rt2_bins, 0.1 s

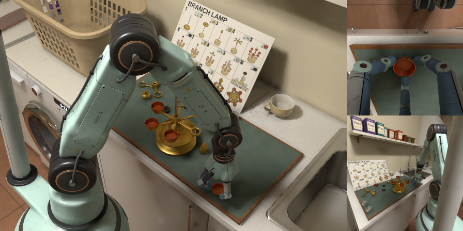R 292 -245 37, 0 0 -100, 51 86 0, 39, tips 0 -28 146, 23 13 145, -24 13 146. Base. Camera -315 -627 1014, 53 49 -69, 68 -73 0

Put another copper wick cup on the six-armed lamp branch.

0 128 129 134 128 128 128 213 128 128 128 128 128 128 128 128 128 128 128 128
